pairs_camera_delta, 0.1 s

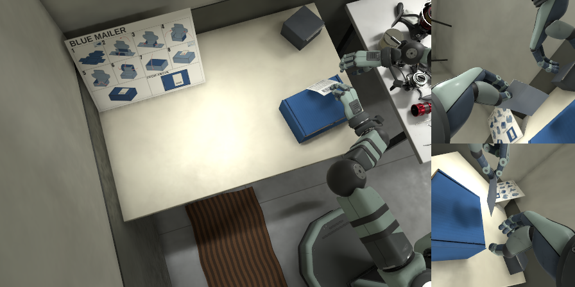R 457 -249 1256, -32 22 92, -93 -24 -27, 35, tips 13 16 104, 18 63 105, 3 64 105, -11 64 102. L 381 -174 1174, -48 -49 73, 21 75 63, 0, tips 13 -35 104, 19 -44 105, 6 -43 105, -8 -36 47. Base. Camera 1291, -1 -28 -96

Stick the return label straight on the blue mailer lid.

R: position x=+0 y=-1 z=+1 rotation rx=+0.0 ry=+0.1 rz=+0.1 grip=+1 thumb thumb_x=+0 thumb_y=-1 thumb_z=+0 index index_x=+0 index_y=+0 index_z=+0 middle middle_x=+0 middle_y=+0 middle_z=+1 ring ring_x=+0 ring_y=+0 ring_z=+0 | L: position x=+9 y=-2 z=+1 rotation rx=-0.1 ry=+0.4 rz=+1.6 thumb thumb_x=+1 thumb_y=-11 thumb_z=-4 index index_x=-1 index_y=+5 index_z=-3 middle middle_x=-2 middle_y=+7 middle_z=-4 ring ring_x=+0 ring_y=+0 ring_z=+0 | base forward=+0 left=+0 turn_left=+0.0
